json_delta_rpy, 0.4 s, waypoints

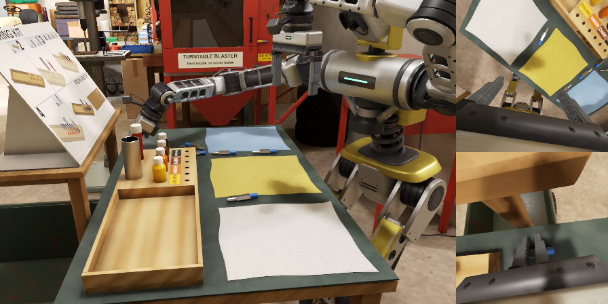R 594 -471 20, 53 -22 -82, -38 -93 0, 12. L 342 7 275, 0 0 -100, 0 -100 0, 110. Base. Camera 937 634 453, -51 -78 -37, -83 55 -1

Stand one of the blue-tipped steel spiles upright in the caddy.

{"right": {"position": {"x": 0.6, "y": 0.2, "z": -5.5}}, "base": {"forward": -0.2, "left": 0.0, "turn_left": 0.0}}
